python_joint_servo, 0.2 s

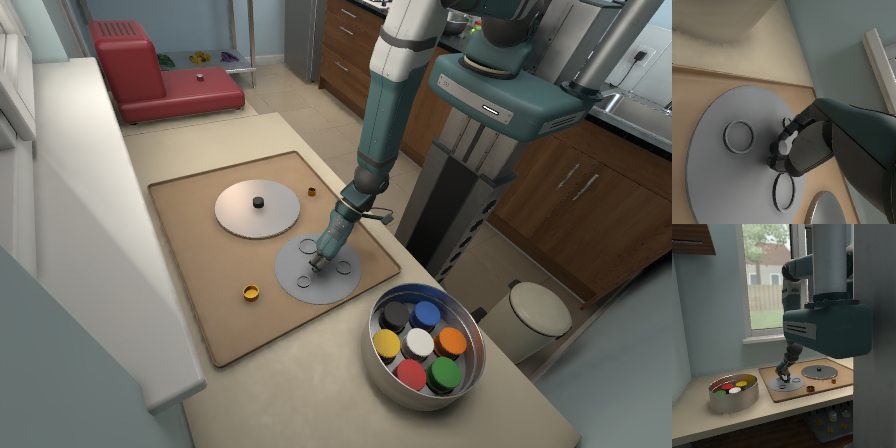R joints -10 72 111 -42 -24, 529 79 23, 13 -23 -96, 88 48 0, 15, tips 15 26 124, 16 68 125, 6 43 74. Torso joints 827. Base. Camera 815 434 626, -46 -53 -71, -83 54 14
arm.servo_j([-0.167, 1.248, 1.938, -0.739, -0.424])
arm.gripper.move(0.015)
arm.move_thumb(0.015, 0.026, 0.124)
arm.move_index(0.016, 0.068, 0.125)
arm.move_middle(0.006, 0.043, 0.074)
torso.move(0.827)
base.move(0.000, 0.000, 0.000)

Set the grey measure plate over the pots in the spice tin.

arm.servo_j([-0.184, 1.272, 1.957, -0.844, -0.638])
arm.move_middle(0.006, 0.044, 0.074)
